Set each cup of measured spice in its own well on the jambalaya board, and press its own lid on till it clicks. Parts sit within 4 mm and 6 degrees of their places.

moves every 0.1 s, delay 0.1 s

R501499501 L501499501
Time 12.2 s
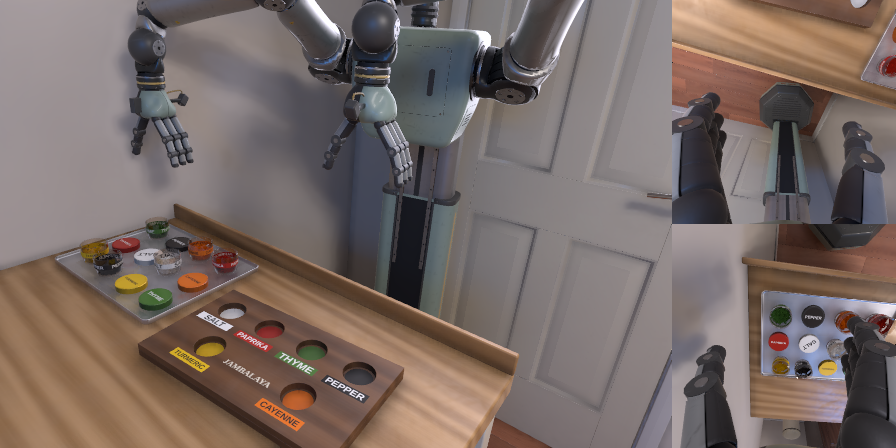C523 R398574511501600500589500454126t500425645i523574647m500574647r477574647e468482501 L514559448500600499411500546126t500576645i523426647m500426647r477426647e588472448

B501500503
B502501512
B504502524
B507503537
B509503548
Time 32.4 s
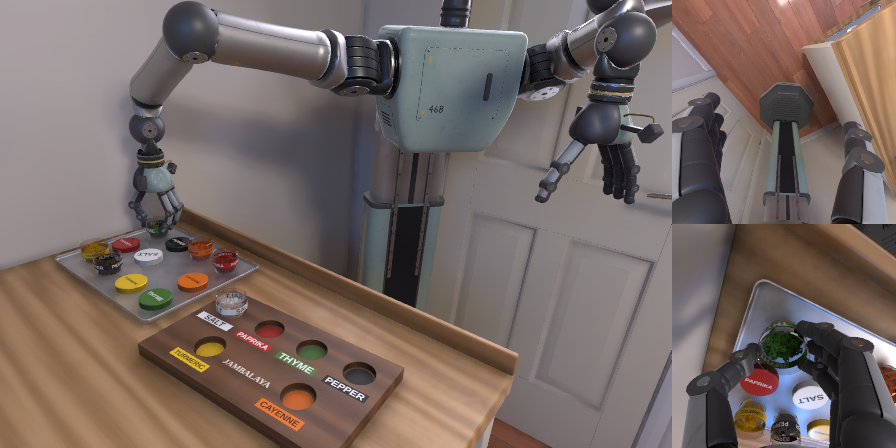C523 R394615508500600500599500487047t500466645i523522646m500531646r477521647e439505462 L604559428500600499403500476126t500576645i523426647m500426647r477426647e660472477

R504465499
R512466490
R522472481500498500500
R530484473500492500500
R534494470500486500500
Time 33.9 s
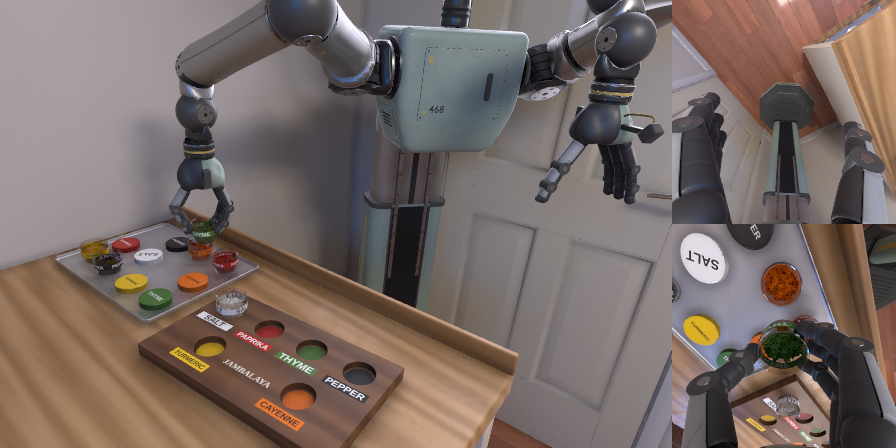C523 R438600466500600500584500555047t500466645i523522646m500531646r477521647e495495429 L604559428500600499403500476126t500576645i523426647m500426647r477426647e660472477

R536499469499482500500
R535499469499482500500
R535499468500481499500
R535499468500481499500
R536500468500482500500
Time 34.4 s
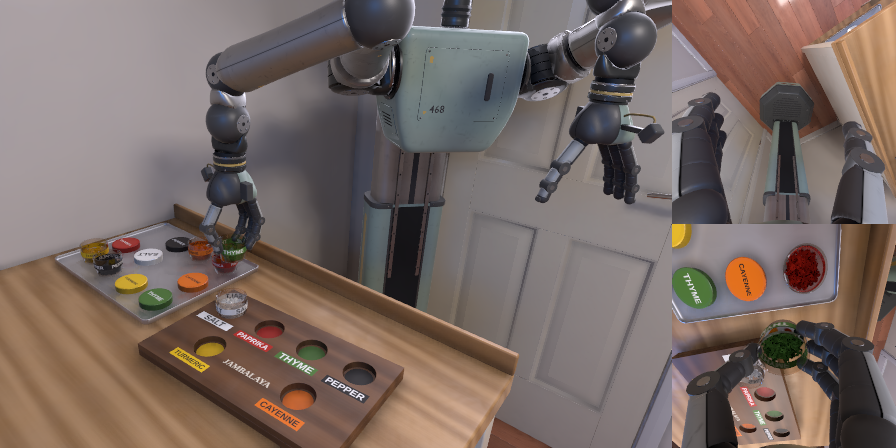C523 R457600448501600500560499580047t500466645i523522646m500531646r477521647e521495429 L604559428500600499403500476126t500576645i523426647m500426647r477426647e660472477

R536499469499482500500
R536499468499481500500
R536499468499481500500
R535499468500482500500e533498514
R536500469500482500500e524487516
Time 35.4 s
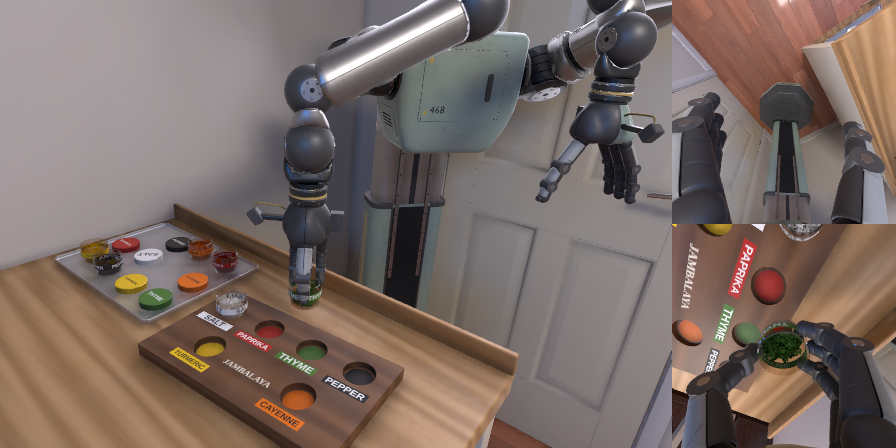C523 R497601410500600500491500600047t500466645i523522646m500531646r477521647e552490442 L604559428500600499403500476126t500576645i523426647m500426647r477426647e660472477

R523500480499482500500e500491504
R517499485500482500500e497492502
R511499491500483500500e498497500
R506499496499489500500
R502499500
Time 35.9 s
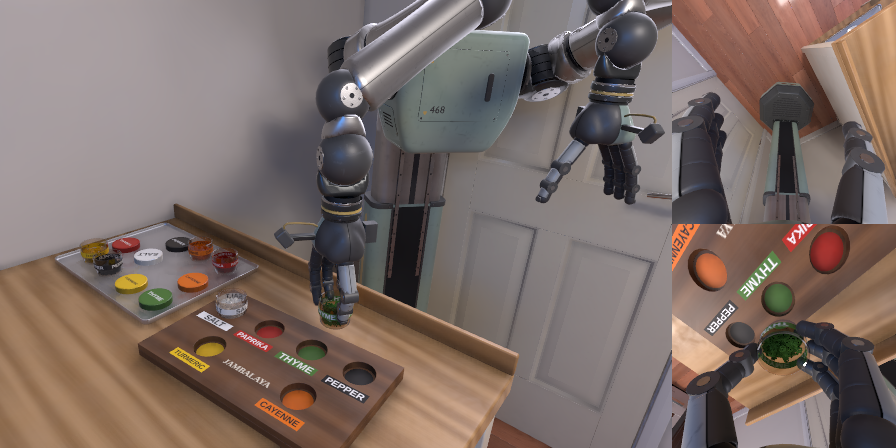C523 R505601402500600500462500592047t500466645i523522646m500531646r477521647e552487443 L604559428500600499403500476126t500576645i523426647m500426647r477426647e660472477

hold
hold
R500499501
hold
R499499501
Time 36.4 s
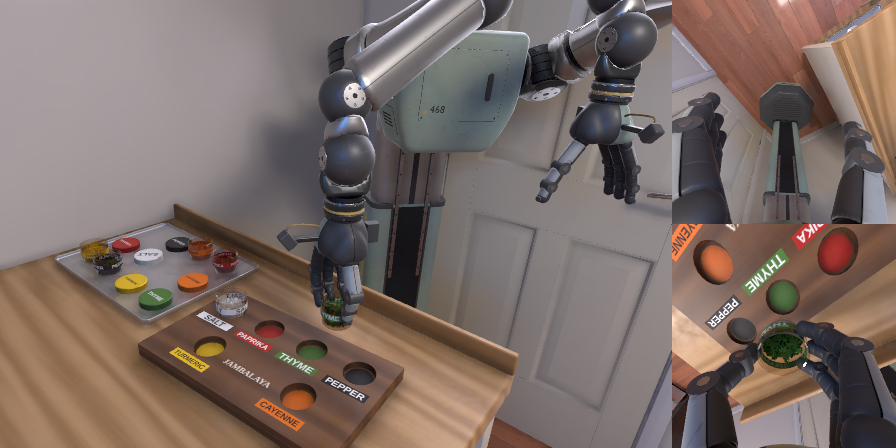C523 R505601402500600500462500592047t500466645i523522646m500531646r477521647e552487443 L604559428500600499403500476126t500576645i523426647m500426647r477426647e660472477

hold
hold
hold
R492501499
R484503496
R478508494
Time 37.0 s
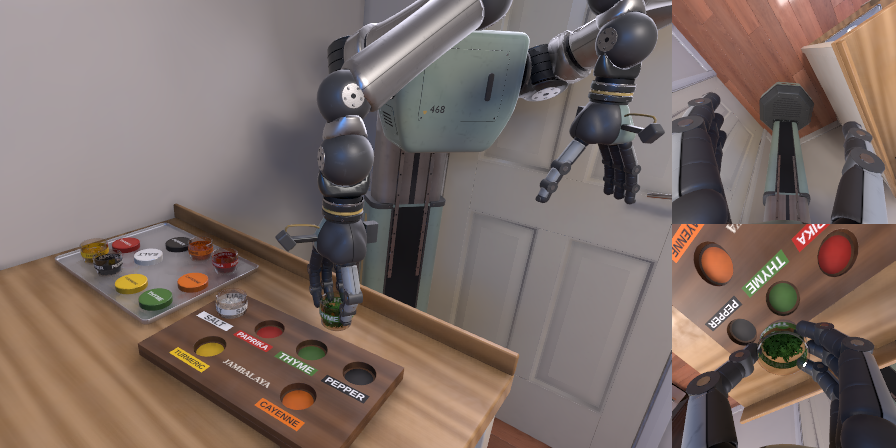C523 R502602402500600500462500592047t500466645i523522646m500531646r477521647e550488441 L605559428500600499403500476126t500576645i523426647m500426647r477426647e660472477

R478513493
R486517497
R495517499500500500500
R500513501
R501509502
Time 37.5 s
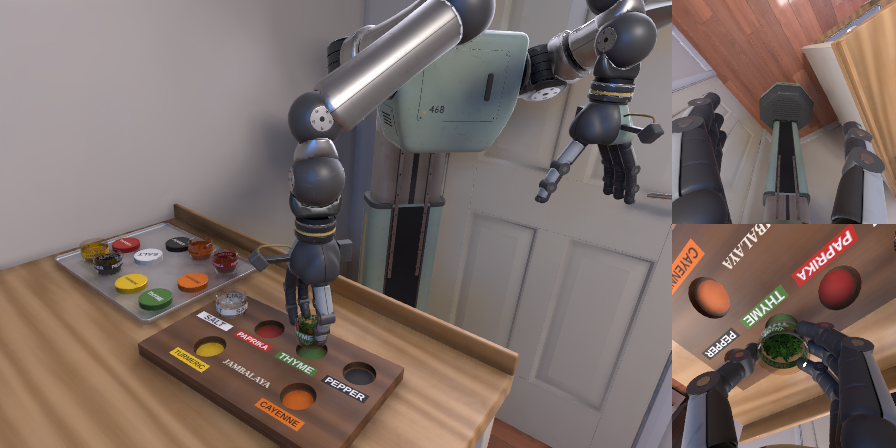C523 R495610399500600500462500592047t500466645i523522646m500531646r477521647e544494436 L604559428500600499403500476126t500576645i523426647m500426647r477426647e660472477

R500508502
R500508501
R500508501
R500506501
R500503501
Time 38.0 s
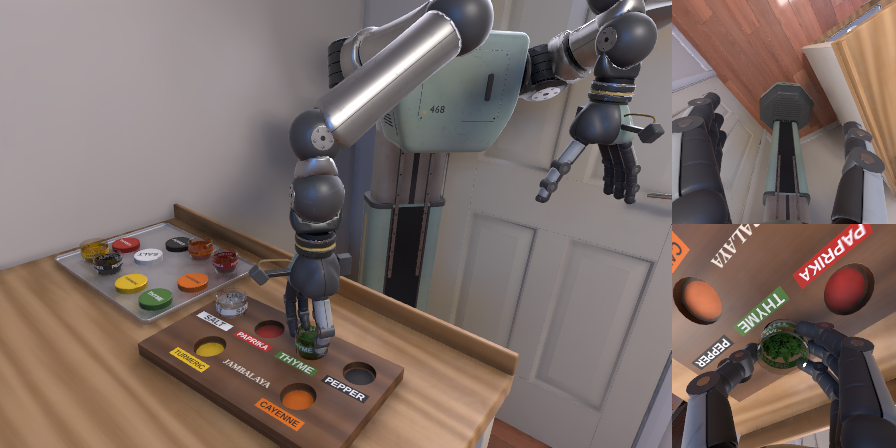C523 R495615399500600500462500592047t500466645i523522646m500531646r477521647e543497435 L604559428500600499403500476126t500576645i523426647m500426647r477426647e660472477

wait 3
Rt500508499i500495499m500496499r500495499
R500499502t500503500i500498500m500499500r500498500
Rt500499500i500501500m500501500r500501500
hold
Ri500501500m500501500r500501500
Rt500499500i500502500m500502500r500502500
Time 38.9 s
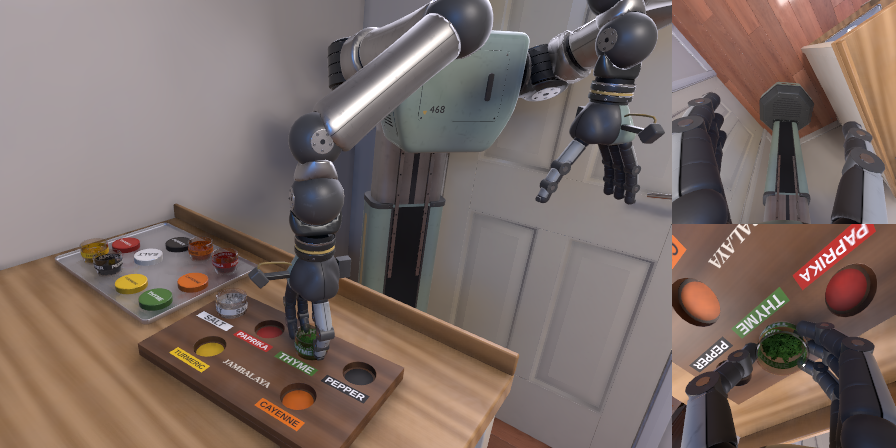C523 R495615399500600500462500592052t500463645i523523647m500533646r477523647e543497435 L604559428500600499403500476126t500576645i523426647m500426647r477426647e660472477

Rt500498500i500504500m500504500r500504500
R500498501t500493500i500511500m500507500r500509500
R500497501t500489500i500516500m500510500r500515500
R500496501i500515500m500509500r500516500
R501492501t500495500m500505500e498494501
R501487501t500499500m500501500
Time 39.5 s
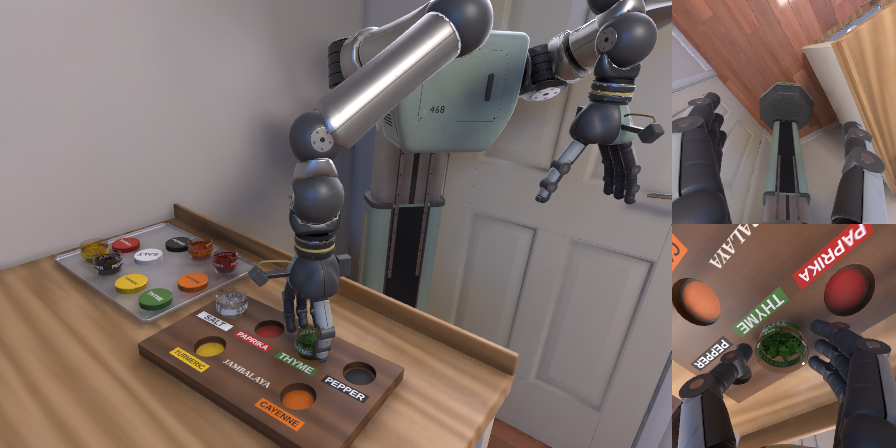C523 R495613399500600500462500592071t500454645i523539647m500543646r477539647e543496435 L604559428500600499403500476126t500576645i523426647m500426647r477426647e660472477

R500482501t500502500m500499500
R499479503t500503500
R494477508i500501500
R487478516
R478484528
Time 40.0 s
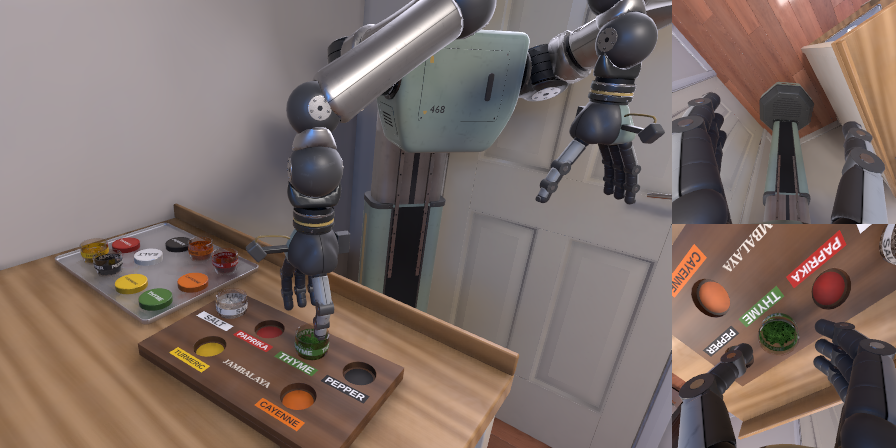C523 R492602404500600500462500592068t500456645i523541647m500542646r477541647e544489438 L604559428500600499403500476126t500576645i523426647m500426647r477426647e660472477

R470492537e489493498
R465497542e483497494
R465500542e481500492
R465502542e477502490
R465502542e474504489
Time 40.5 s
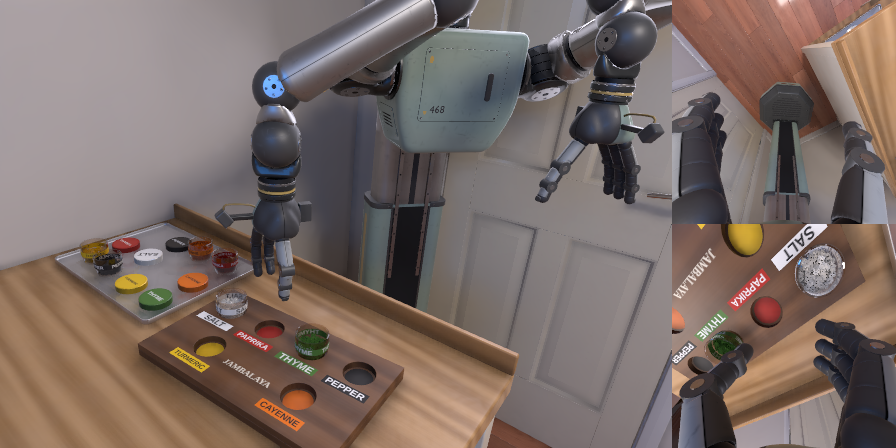C523 R475601424501600500462501592068t500456645i523541647m500542646r477541647e535487435 L604559428500600499403500476126t500576645i523426647m500426647r477426647e660472477

R465501543e470502490
R465501543
R466501543
R466501543501500501500
R466501542
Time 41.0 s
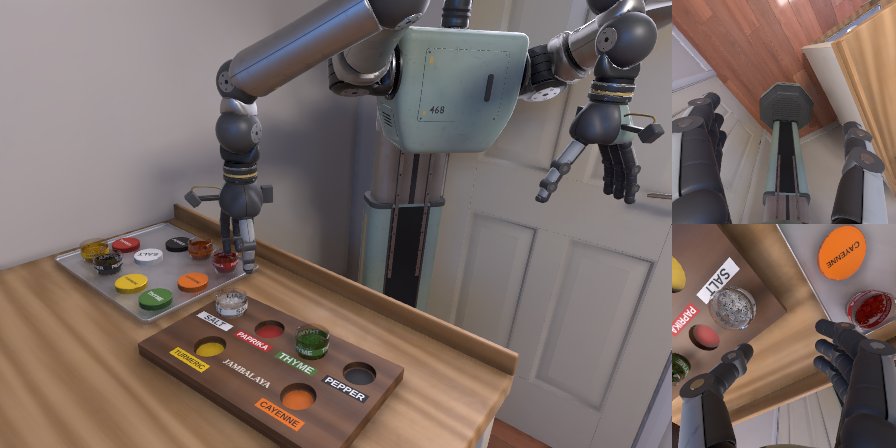C523 R455602449500600500462500592068t500456645i523541647m500542646r477541647e515489430 L604559428500600499403500476126t500576645i523426647m500426647r477426647e660472477

R466501542
R466500542e450504501
R466500543e450503504
R466501542
R468501540
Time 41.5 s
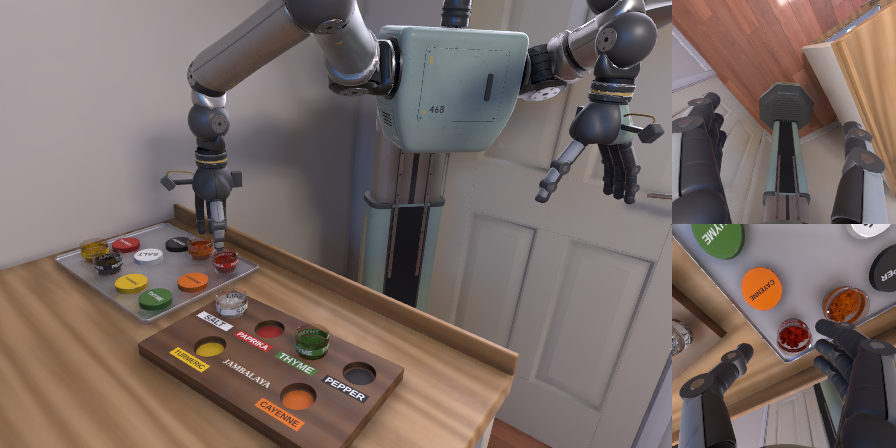C523 R436603471500600500462500592068t500456645i523541647m500542646r477541647e487492432 L604559428500600499403500476126t500576645i523426647m500426647r477426647e660472477

R473500536
R479500529
R484500521
R490499514
R495499508
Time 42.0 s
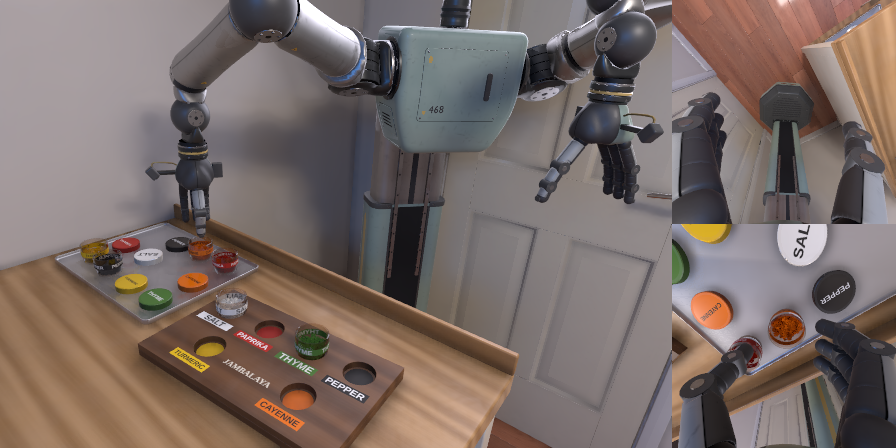C523 R427603482500600500462500592068t500456645i523541647m500542646r477541647e471495437 L604559428500600499403500476126t500576645i523426647m500426647r477426647e660472477

hold
hold
hold
hold
R504509500
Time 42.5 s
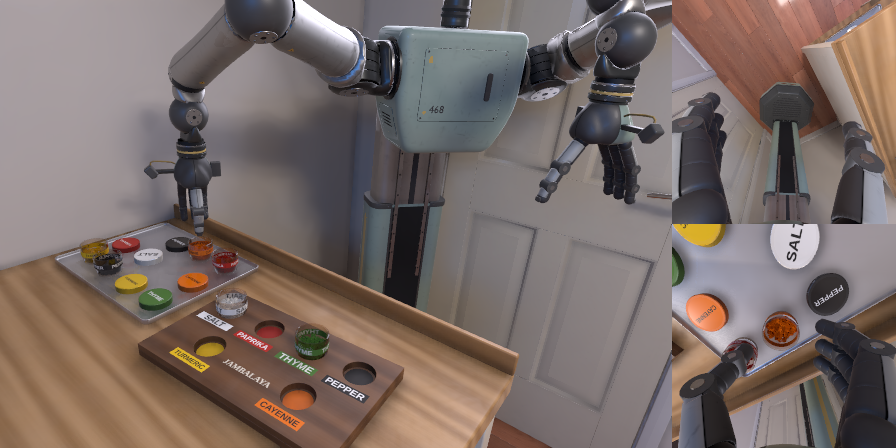C523 R426603483500600500462500592068t500456645i523541647m500542646r477541647e470495437 L604559428500600499403500476126t500576645i523426647m500426647r477426647e660472477

R506520500
R504526500
R502526500
R501520501
R500512502
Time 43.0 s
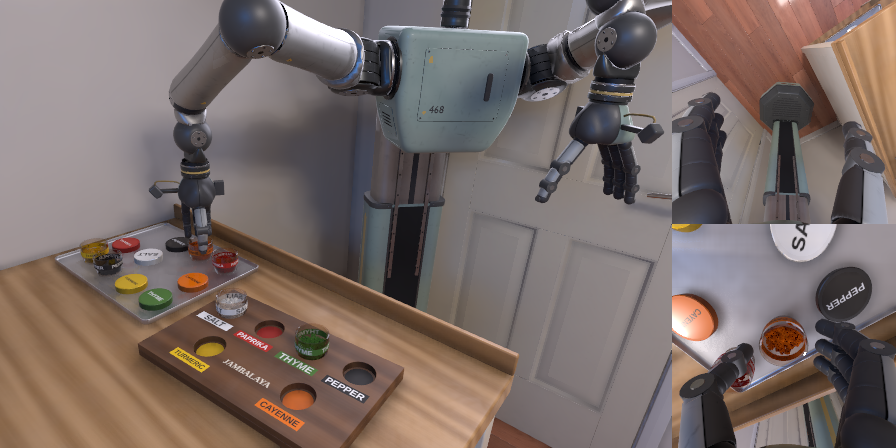C523 R428616482500600500462500592068t500456645i523541647m500542646r477541647e467502437 L604559428500600499403500476126t500576645i523426647m500426647r477426647e660472477

R501505502
hold
hold
hold
Rt500501500i500498500m500498500r500498500
Rt500505500i500495500m500495500r500495500
